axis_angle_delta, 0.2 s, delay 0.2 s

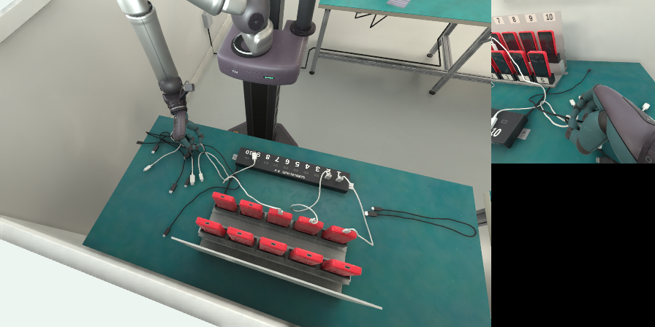R 387 -104 66, 12 64 -76, 99 -9 8, 0, tips 18 39 107, 19 51 108, 7 45 63, -10 43 56, -22 42 51. Base. Camera 736 211 754, -42 -18 -89, -29 96 -6

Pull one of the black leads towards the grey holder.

position: -0.1 0.6 1.3; rotation: 0.99 -0.15 0.02 1.4; thumb: 0.1 1.0 -0.6; index: 0.2 -1.0 -0.6; middle: 0.0 -0.1 0.1; ring: 0.0 0.0 0.0; little: 0.0 0.0 0.0
base: 0.0 0.0 0.0
